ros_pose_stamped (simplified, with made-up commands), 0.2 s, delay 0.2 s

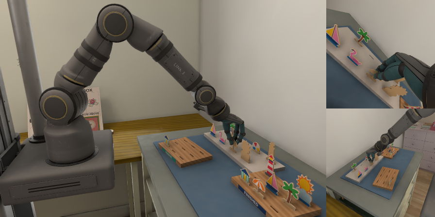R 575 -13 56, 7 0 -100, 99 7 7, 0, tips 12 33 106, 18 45 106, 4 45 106. Base. Camera 198 -697 396, 19 94 -28, 98 -21 -4
pose: {position: {x: 0.5747, y: -0.0133, z: 0.0556}, orientation: {x: 0.681, y: 0.731, z: 0.024, w: 0.027}}
gripper: {position: 0.0000}
thumb: {thumb_x: 0.0125, thumb_y: 0.0328, thumb_z: 0.1055}
index: {index_x: 0.0176, index_y: 0.0447, index_z: 0.1061}
middle: {middle_x: 0.0036, middle_y: 0.0449, middle_z: 0.1058}
base: {forward: 0.0000, left: 0.0000, turn_left: 0.000}

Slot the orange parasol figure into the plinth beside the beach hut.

pose: {position: {x: 0.5745, y: -0.0130, z: 0.0615}, orientation: {x: 0.681, y: 0.731, z: 0.024, w: 0.027}}
thumb: {thumb_x: 0.0135, thumb_y: 0.0423, thumb_z: 0.1019}
index: {index_x: 0.0177, index_y: 0.0400, index_z: 0.1034}
middle: {middle_x: 0.0036, middle_y: 0.0414, middle_z: 0.1034}
base: {forward: -0.0001, left: 0.0000, turn_left: 0.000}
